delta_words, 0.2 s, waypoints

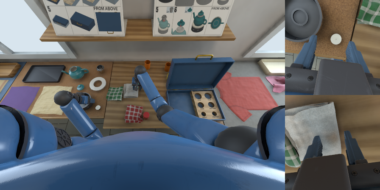R -46 754 449, -14 99 0, 99 14 -1, 47. L -380 661 289, 0 94 34, 100 0 0, 61. Base. Head 0 63. Camera 801, 0 89 45, 100 0 0

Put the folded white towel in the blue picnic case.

R left 4 down 19 tipleft 4 L right 0 B500500500
